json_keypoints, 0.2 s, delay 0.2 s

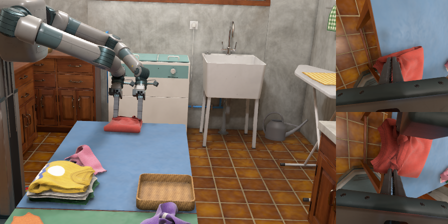R 493 48 816, 1 -53 -85, 0 -85 53, 5. L 625 37 815, 0 -53 -85, 0 -85 53, 4. Base. Camera 760 -1971 1476, 1 95 -30, 100 0 3
{"right": {"points": [492.8, 111.7, 917.3, 493.5, 58.2, 809.2, 493.5, 37.3, 822.3]}, "left": {"points": [625.2, 100.9, 917.2, 625.1, 27.2, 821.7, 625.1, 47.7, 808.9]}, "base": [0.0, 0.0, 0.000]}

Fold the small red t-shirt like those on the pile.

{"right": {"points": [492.6, 109.1, 918.9, 493.2, 58.9, 808.7, 493.2, 31.3, 826.1]}, "left": {"points": [625.0, 98.2, 918.7, 624.8, 20.6, 825.6, 624.7, 48.7, 808.1]}, "base": [0.0, -0.1, 0.000]}
